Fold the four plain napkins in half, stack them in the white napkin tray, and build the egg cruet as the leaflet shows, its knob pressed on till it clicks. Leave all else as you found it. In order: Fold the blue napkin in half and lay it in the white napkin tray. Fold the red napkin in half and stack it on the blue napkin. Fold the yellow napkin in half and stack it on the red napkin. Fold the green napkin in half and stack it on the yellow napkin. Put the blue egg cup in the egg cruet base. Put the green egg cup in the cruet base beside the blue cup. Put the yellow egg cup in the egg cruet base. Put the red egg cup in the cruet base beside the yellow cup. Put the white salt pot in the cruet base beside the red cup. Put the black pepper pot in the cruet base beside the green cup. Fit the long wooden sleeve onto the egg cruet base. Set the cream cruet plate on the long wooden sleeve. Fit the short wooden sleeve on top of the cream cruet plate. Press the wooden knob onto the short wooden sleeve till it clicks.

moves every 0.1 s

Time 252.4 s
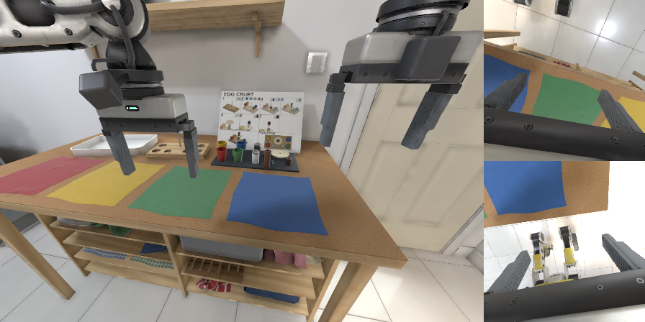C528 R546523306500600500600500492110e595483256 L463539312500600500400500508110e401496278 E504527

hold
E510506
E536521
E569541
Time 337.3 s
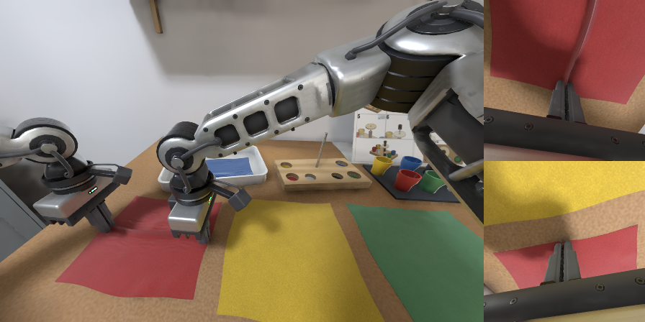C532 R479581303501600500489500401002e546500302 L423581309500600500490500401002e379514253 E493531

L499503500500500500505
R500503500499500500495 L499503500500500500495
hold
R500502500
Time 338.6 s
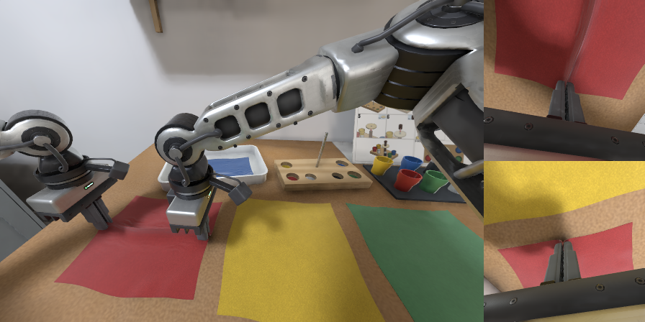C532 R479578302500600500489500401002e547499301 L423578308500600500489500401002e379514252 E493531

R500477500 L500478500
R500477500500500500500 L500478500
R500477500 L500476501
R500476500 L500475501
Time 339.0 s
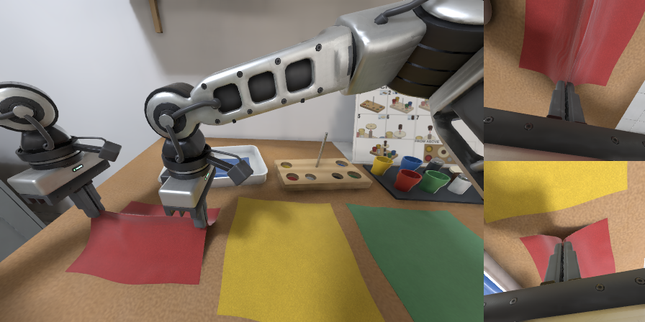C532 R479567303500600500489500401002e549495299 L423567309500600500490500401002e379511251 E493531

R500475500 L500475500
R500475500 L500476500e504489498
R501475501 L501476501
R502477503 L502476502
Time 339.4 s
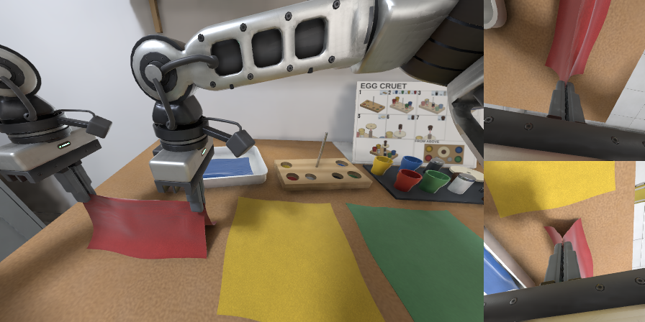C532 R480557303500600500489500401002e551492297 L423558309500600500489500401002e381507251 E493531

R503478505501499500500 L503478503501499500500
R507480509501498500500 L506480506501498500500
R510482513502498500500 L509482509502498500500
R514485520502497500500e511496497 L514484514503497500500
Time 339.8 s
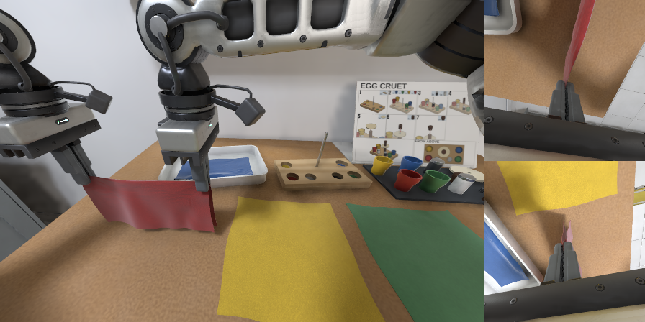C532 R483548307500600502491502400002e554490296 L426548312500600502492502400002e383503253 E493531

R518487525503496499500 L517487517503496500500
R521489530504495499500 L521489520503495500500
R523491532504495500500 L523491522504494500500
R524492534504494500500 L523492523505494500500e520487516
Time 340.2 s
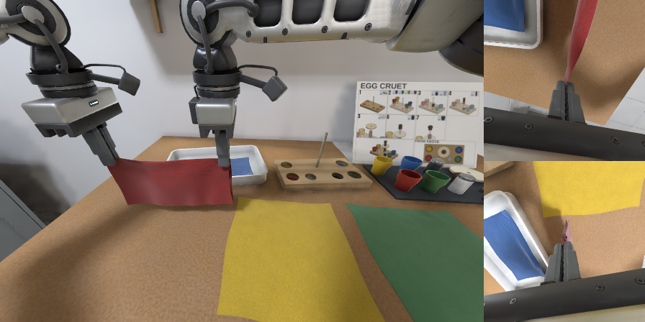C532 R492543320500600507499507400002e560490296 L435543321499600507500507400002e390498260 E493531

R525492535505494500500 L524492523505494500500e521488515
R524492535505494500500 L524492523505495500500e522490516
R522492535505495500500 L523492524505495500500e522492516
R520493534505495500500 L520493525505495500500e521493516
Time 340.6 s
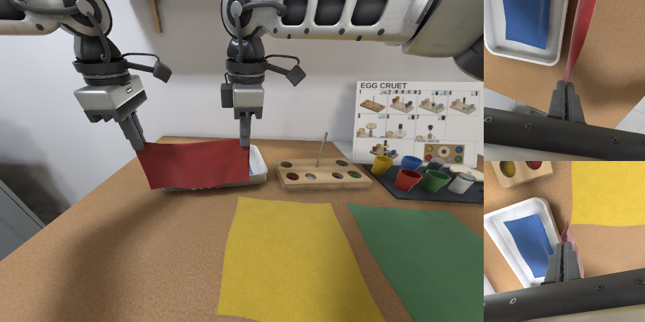C532 R502539335499599514507514401002e567492296 L445539331498599514508514401002e400493267 E493531

R517494534505496500500 L517495526505495500500e520496515
R512496535506497500500 L513497528505496500500e519498514
R508498535506497500500 L508498529506498501500
R503500534506498500500 L503499531507499501500
